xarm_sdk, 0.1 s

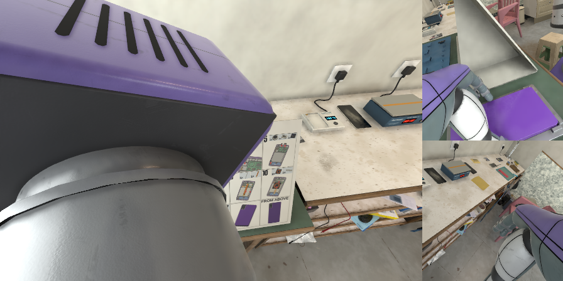R 355 -11 1254, 0 0 -100, 100 0 0, 96, tips 15 -12 123, 21 106 124, 4 106 125, -13 107 122. L -132 360 894, -8 -34 -94, -98 21 0, 43, tips 15 -6 124, 15 -86 125, 6 -44 74, -10 -40 66. Base. Head 70 50. Camera 75 73 1386, 22 61 -76, 94 -34 0
right.set_servo_cartesian([355.0, -10.9, 1253.7, -179.9, -0.1, 90.0])
right.set_gripper_position(850)
right.move_thumb(14.9, -12.0, 123.1)
right.move_index(21.1, 105.6, 124.2)
right.move_middle(4.0, 106.2, 125.3)
right.move_ring(-12.5, 106.7, 121.6)
left.set_servo_cartesian([-132.0, 360.0, 893.9, 179.9, -20.1, -102.3])
left.set_gripper_position(385)
left.move_thumb(14.6, -6.3, 124.4)
left.move_index(15.1, -86.0, 125.4)
left.move_middle(6.3, -43.6, 74.1)
left.move_ring(-9.8, -40.2, 66.2)
base.move(0.0, 0.0, 0.0)
head.move(70.2, 49.7)

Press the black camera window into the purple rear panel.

right.set_servo_cartesian([355.2, -11.0, 1253.4, -179.9, -0.1, 90.0])
left.set_servo_cartesian([-132.0, 360.0, 895.5, 179.9, -20.2, -102.3])
left.set_gripper_position(321)
left.move_thumb(14.7, -10.4, 124.4)
left.move_index(15.1, -82.6, 125.4)
left.move_middle(6.3, -43.6, 73.4)
left.move_ring(-9.8, -40.2, 65.3)
base.move(0.1, -0.1, 0.0)
